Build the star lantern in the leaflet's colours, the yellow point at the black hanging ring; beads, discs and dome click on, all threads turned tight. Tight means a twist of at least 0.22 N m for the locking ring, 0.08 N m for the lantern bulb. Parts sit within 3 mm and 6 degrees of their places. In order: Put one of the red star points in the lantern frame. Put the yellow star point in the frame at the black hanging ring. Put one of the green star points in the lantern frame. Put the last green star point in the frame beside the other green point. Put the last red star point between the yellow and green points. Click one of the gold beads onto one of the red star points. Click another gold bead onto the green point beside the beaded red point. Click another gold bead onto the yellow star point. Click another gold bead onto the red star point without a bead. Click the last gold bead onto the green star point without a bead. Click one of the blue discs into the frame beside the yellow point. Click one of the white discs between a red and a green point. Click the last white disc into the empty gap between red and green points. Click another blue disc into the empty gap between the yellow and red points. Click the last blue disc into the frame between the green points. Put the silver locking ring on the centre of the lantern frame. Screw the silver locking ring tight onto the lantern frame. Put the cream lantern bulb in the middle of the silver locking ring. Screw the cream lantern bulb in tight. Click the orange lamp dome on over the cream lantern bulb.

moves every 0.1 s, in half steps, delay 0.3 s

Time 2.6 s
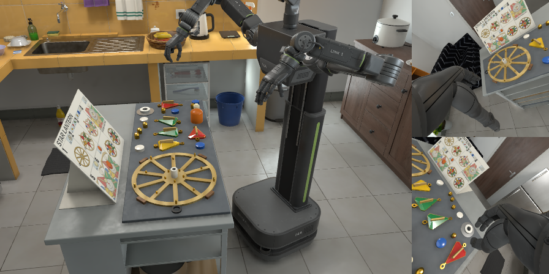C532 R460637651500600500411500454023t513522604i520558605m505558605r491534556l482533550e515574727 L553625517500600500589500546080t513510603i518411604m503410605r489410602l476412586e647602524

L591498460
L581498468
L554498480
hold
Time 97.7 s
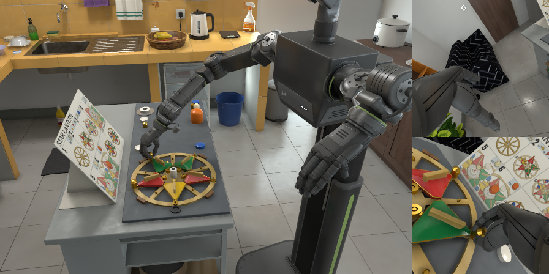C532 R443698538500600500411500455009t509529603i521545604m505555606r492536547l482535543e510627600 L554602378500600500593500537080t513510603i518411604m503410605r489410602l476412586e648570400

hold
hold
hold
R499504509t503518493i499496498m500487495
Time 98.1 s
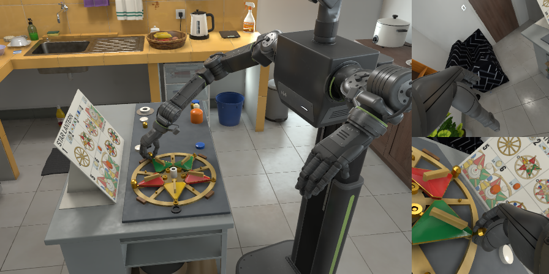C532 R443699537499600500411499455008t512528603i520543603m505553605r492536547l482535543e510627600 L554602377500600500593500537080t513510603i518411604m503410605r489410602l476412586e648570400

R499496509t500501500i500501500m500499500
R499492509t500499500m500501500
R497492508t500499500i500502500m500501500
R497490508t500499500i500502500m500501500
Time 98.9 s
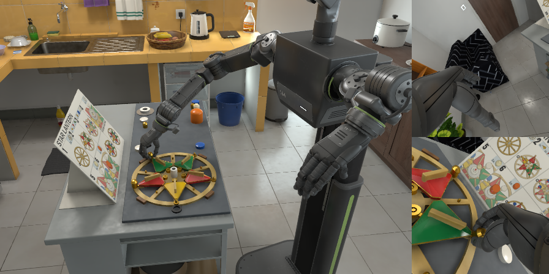C532 R443699537500600500411500455014t512525604i521547604m505556606r492536547l482535543e510627600 L553602377500600500593500537080t513510603i518411604m503410605r489410602l476412586e648570400

R486442565500504500500t500495500i498510500m500502500l500500503
R478448603500508500500i499501500r500500503
R470460632500510500500r500500502l500500501
R467474651500512500500r500500502l500500501
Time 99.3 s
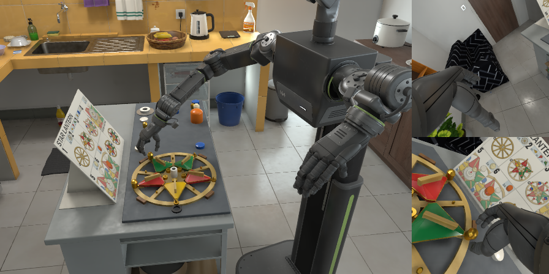C532 R442693540500600500410500456041t512513604i521567605m505566605r492534551l482533547e510624602 L553602378500600500593500537080t513510603i518411604m503410605r489410602l476412586e648570400

R464482659500512500500
R462490662500512500500l500500501
R462496662500512500500r500500501
R461504664500512500500l501499501
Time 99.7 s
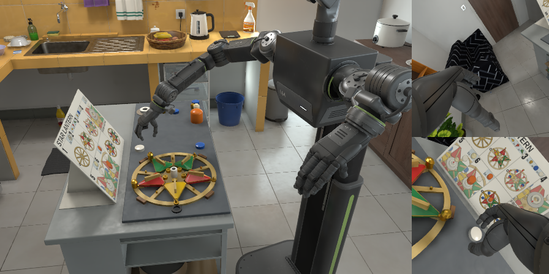C532 R437687559500600500408500460039t512513604i520565605m505565605r492534554l482534548e514616610 L553602378500600500593500537080t513510603i518411604m503410605r489410602l476412586e648570400

R463510660500512500500l501499501e500496500
R464518652501512503500
R469524633501510503500
R478532603
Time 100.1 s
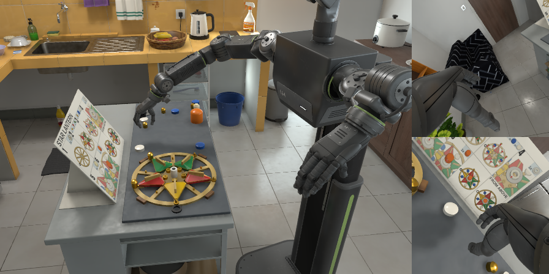C532 R431687584501600500406501466039t512513604i520565605m505565605r492534556l482533550e517612613 L553602378500600500593500537080t513510603i518411604m503410605r489410602l476412586e648570400

R486534568502504501500
R495528537
hold
hold
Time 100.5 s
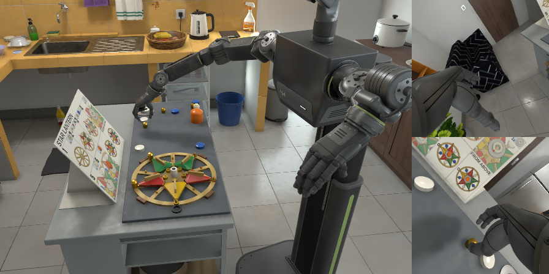C532 R426690604500600499404500471039t512513604i520565605m505565605r492534556l482533550e515614611 L553602378500600500593500537080t513510603i518411604m503410605r489410602l476412586e648570400

hold
hold
hold
hold
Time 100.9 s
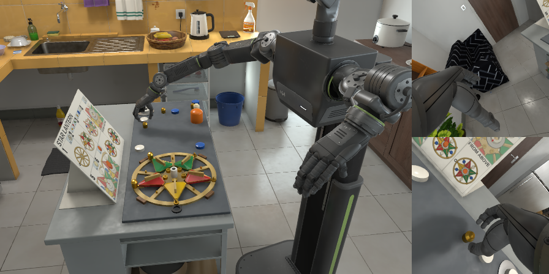C532 R426693607500600500404500471039t512513604i520565605m505565605r492534556l482533550e514618609 L553602378500600500593500537080t513510603i518411604m503410605r489410602l476412586e648570400

hold
R501498498
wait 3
R503512499t500505500i500495500m500496500
R503528499
R503540499m500496500
R503544499500502500500t500503500i500496500m500496500
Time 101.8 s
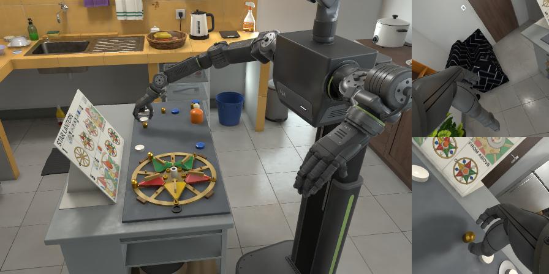C532 R425693607500600500404500471039t512513604i520565605m505565605r492534556l482533550e514618609 L553602378500600500593500537080t513510603i518411604m503410605r489410602l476412586e648570400

R503534499t500503500i500496500m500496500
Rt500503500m500496500
Rt500503500i500496500m500496500
Rt500503500m500496500
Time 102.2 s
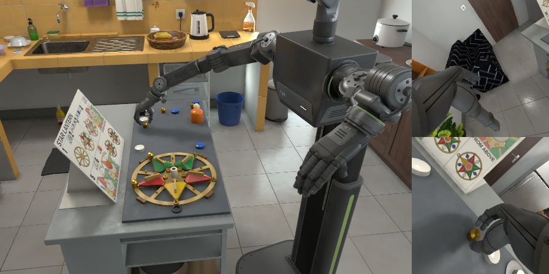C532 R426699607500600500404500471028t512519604i520559605m505559605r492534556l482533550e513622606 L553602378500600500593500537080t513510603i518411604m503410605r489410602l476412586e648570400

Rt500503500i500496500m501496500
Rt500503500i500496500m501496500
Rt500499500m501500500
Rt500504499i499500500m500498499
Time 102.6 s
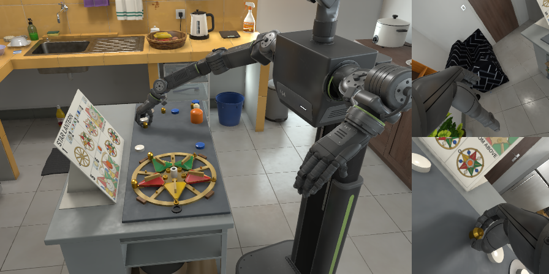C532 R426701607500600500404500472021t513522604i520555605m505555605r492534556l482533550e512623605 L553602378500600500593500537080t513510603i518411604m503410605r489410602l476412586e648570400

Rt501513497i499496499m499494498r500500498l500500498
Rt502522493i498493497m499490496
Rt502520494i499491497r500500497l501500498
Rt502519494i498489497m500489496l501500498
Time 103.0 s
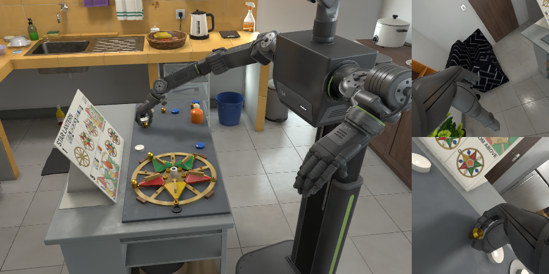C532 R426701607500600500404500472019t512522604i520553605m506553605r492534556l482533550e512623605 L553602378500600500593500537080t513510603i518411604m503410605r489410602l476412586e648570400

Rr500500498
Rt502520493m499489495r500500498l500500498
R501496498t502521492i499489496r500500498l500500498
R501480498r500500498
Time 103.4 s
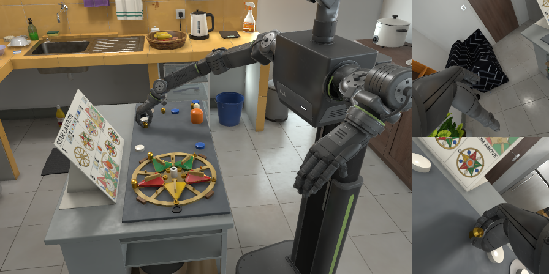C532 R426701607500600500404500472016t513524604i520553605m506552605r492534553l483533547e512623605 L553602378500600500593500537080t513510603i518411604m503410605r489410602l476412586e648570400

R504462491t502522492r500500498l500500498
R512440467i498489496r500500498l500501498
R526428436
R540428397
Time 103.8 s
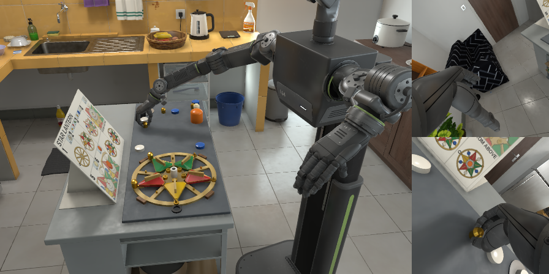C532 R426700607500600500404500472015t513525604i521552605m504552605r492533550l482533545e512623605 L553602378500600500593500537080t513510603i518411604m503410605r489410602l476412586e648570400

R552436367t501522492r500501499l500501499
R558448347
R561456339
R562466334
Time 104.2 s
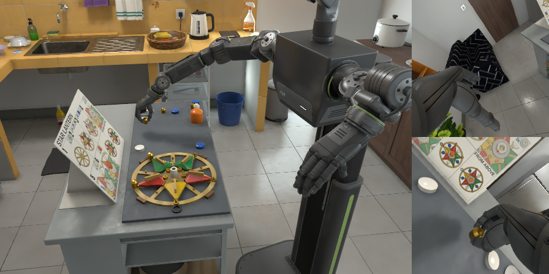C532 R429690597500600501404500472015t513525604i520552605m504552605r492533549l482534543e516614612 L553602378500600500593500537080t513510603i518411604m503410605r489410602l476412586e648570400

R560472333r499501499l500501500
R560478333
R560482333e470536466
R560486333e464542457
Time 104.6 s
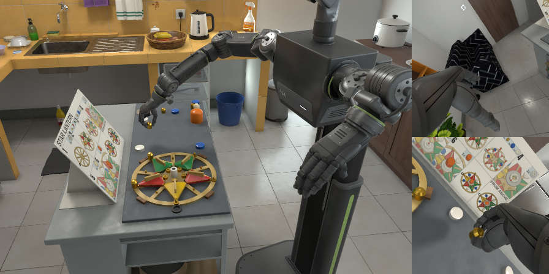C532 R438684573500600501404500472015t512525604i520552605m504552605r492534548l482535543e518609615 L553602378500600500593500537080t513510603i518411604m503410605r489410602l476412586e648570400

R560490333
R560494333
R560498333
R560500333
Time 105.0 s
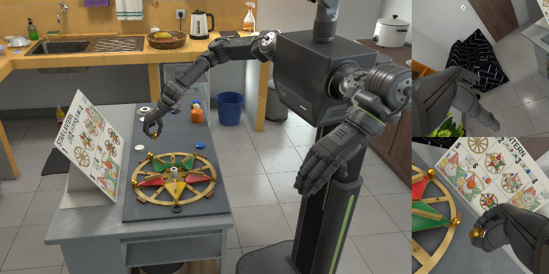C532 R447681547500600500404500472015t512525604i520552605m504552605r491535547l482535543e515614611 L553602378500600500593500537080t513510603i518411604m503410605r489410602l476412586e648570400

R560502333e455570391
R560508336e460568380
R560512336e465564369
R560518336e475562361
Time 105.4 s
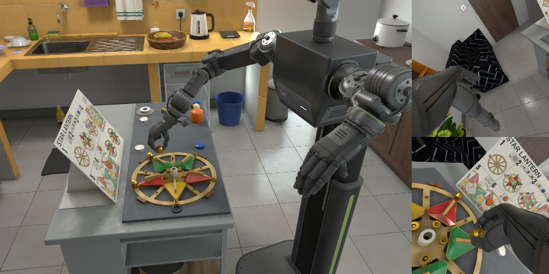C532 R455681521500600500404500472015t512525604i520552605m504552605r491535547l482535543e508624599 L553602378500600500593500537080t513510603i518411604m503410605r489410602l476412586e648570400

R559524338e483556355
R556534350e495550360
R551540366
R539544401
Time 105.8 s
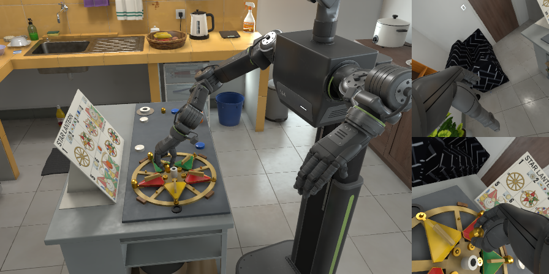C532 R464683496500600500404500472015t512525604i520552605m504552605r491535547l482535543e502634580 L553602378500600500593500537080t513510603i518411604m503410605r489410602l476412586e648570400

R527544434
R515532467
hold
R504508498
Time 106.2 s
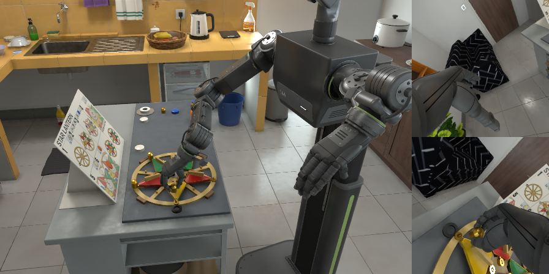C532 R472690475500600501404501472015t512525604i520552605m504552605r491535547l482535543e502641560 L553602377500600500593500537080t513510603i518411604m503410605r489410602l476412586e648570400

hold
hold
hold
hold
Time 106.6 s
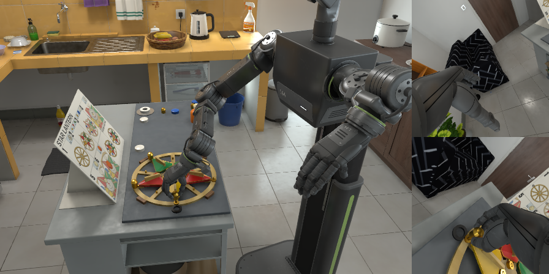C532 R473693472500600500404500472015t512525604i520552605m504552605r491535547l482535543e503644555 L553602378500600500593500537080t513510603i518411604m503410605r489410602l476412586e648570400

hold
R499498504
R500498507
hold
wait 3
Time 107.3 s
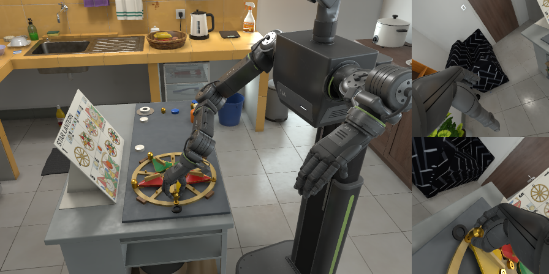C532 R473693473500600500404500472015t512525604i520552605m504552605r491535547l482535543e503644555 L553602378500600500593500537080t513510603i518411604m503410605r489410602l476412586e648570400

R502502501
R503504502
R503506502i498488495m500490496r500501499
R503506502
R502508501
R502508501
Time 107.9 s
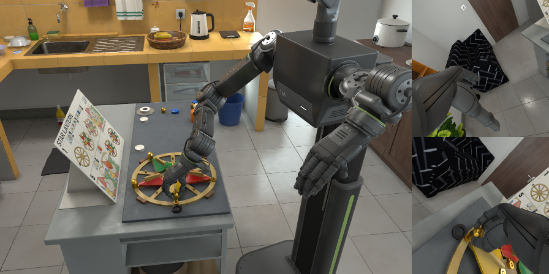C532 R473693473500600500404500472015t512525604i520552605m504552605r491535547l482535543e503644556 L553602378500600500593500537080t513510603i518411604m503410605r489410602l476412586e648570400

R501508503
R501508503
hold
hold
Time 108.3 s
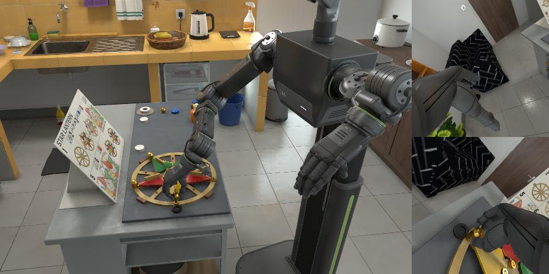C532 R473695473500600500404500472015t512525604i521552605m505552605r491536547l482536543e504644555 L553602378500600500593500537080t513510603i518411604m503410605r489410602l476412586e648570400

hold
hold
R501504503t504531485i497484493m500485492
R501510503t505535482i496482492m500483491
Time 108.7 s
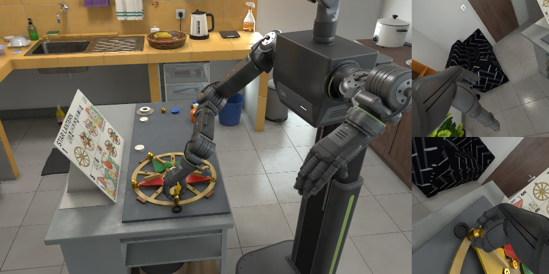C532 R473696473500600500404500472015t512525604i521552605m505552605r491536547l482536543e504645555 L553602378500600500593500537080t513510603i518411604m503410605r489410602l476412586e648570400

R501514503t505536482i496480492m499481491
R501516503t505536481m498482491
R502516501t506537481i499481492
R502516504t506538480
R501520506
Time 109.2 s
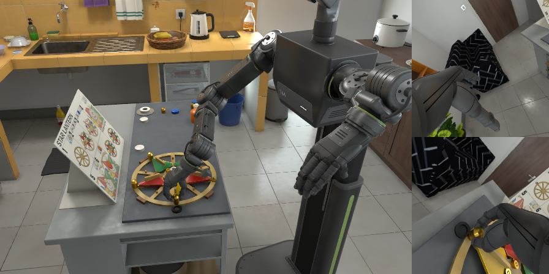C532 R473697473500600500404500472015t511524604i518552605m508552605r491536547l482536543e504645555 L553602378500600500593500537080t513510603i518411604m503410605r489410602l476412586e648570400

R499522504t502534482i497481491m504484491
hold
hold
Rt502534481i497481492
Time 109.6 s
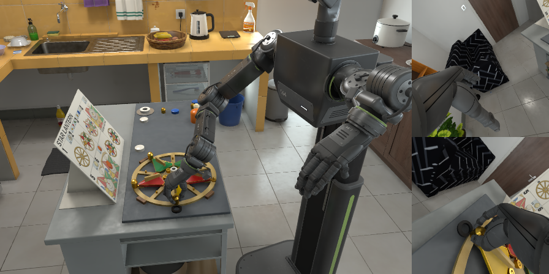C532 R473699473500600500404500472009t514528603i521550605m500549604r491536547l482536543e505646555 L554602378500600500593500537080t513510603i518411604m503410605r489410602l476412586e648570400

hold
hold
hold
R505504496t499520493i501489497m499492497
